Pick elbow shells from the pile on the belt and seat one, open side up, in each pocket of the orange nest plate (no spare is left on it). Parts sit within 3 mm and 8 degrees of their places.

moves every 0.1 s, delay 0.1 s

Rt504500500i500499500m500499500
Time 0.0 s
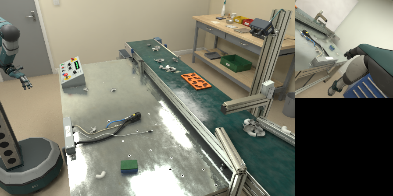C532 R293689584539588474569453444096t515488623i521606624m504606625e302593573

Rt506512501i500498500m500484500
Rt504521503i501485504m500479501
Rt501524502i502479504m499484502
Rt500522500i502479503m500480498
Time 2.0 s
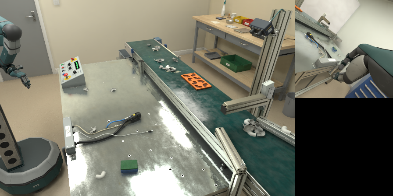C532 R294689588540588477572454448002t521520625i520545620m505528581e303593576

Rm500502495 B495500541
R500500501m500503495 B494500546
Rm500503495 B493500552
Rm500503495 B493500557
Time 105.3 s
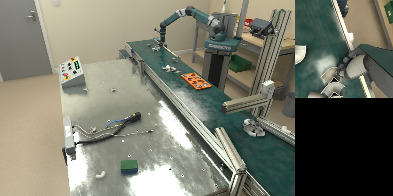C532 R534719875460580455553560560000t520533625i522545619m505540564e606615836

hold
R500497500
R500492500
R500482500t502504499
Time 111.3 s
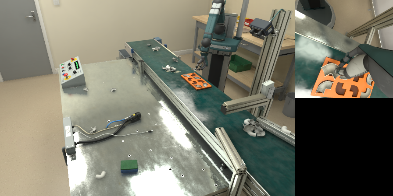C532 R606704682436576489577564499000t523535625i522548619m505540564e645582741

R515501463500470503500
R515501463500470503500
R515501464500472503500
R513500466500474502500
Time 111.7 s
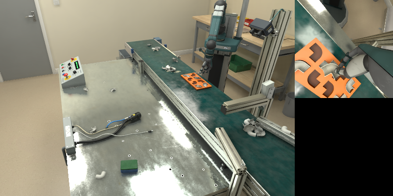C532 R613704665444574463568567531000t523535625i522548619m505540564e648586735

R510500473500479502500
R507500481500485501500
R504500491
R501500497499498500500
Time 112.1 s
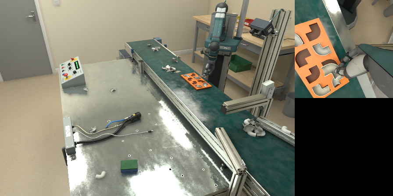C532 R617704655454573450555568548000t523535625i522548619m505540564e650590730

hold
hold
R499503501504500498500
R499508502509500497500
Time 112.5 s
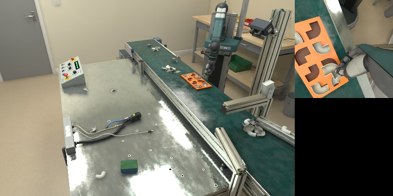C532 R617704655454573449555568548000t523535625i522548619m505540564e650590730

R498513502513500495500
R497515502515500495500
R497514502511500496500
R499513501506500498500
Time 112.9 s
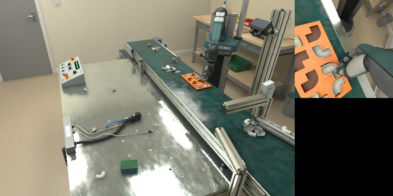C532 R617710656459584464559555560000t523535625i522548619m505540564e648598724

R500511501
R500509500
R500506500
R500504500
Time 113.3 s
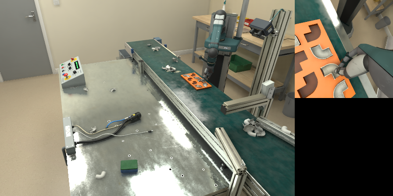C532 R616714656460585466559552561000t523535625i522548619m505540564e647603721

hold
R500501500t499502500
hold
Rt498503500i500501501
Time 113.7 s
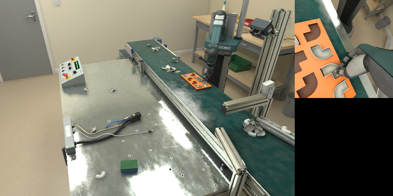C532 R617715656460585466559552561000t522535625i522548619m505540564e647603721

Rt499503499
hold
Ri500501500
hold
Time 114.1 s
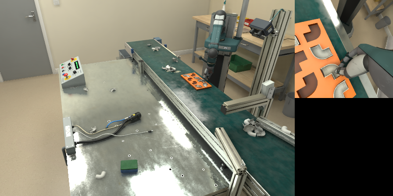C532 R616715656460585466559552561000t522535625i522548619m505540564e647603721

Rt499496500i499497500
Rt500497500i499497500
Rt501498499
Rt501498499i499497500
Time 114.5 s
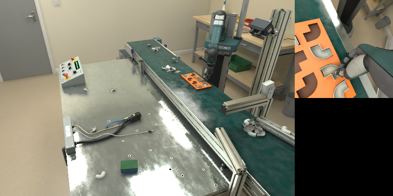C532 R617715656460585466559552561000t521532625i521546619m505540564e647603721

Rt501497499
Rt501495500
Rt499491501
Rt498491501i500501500
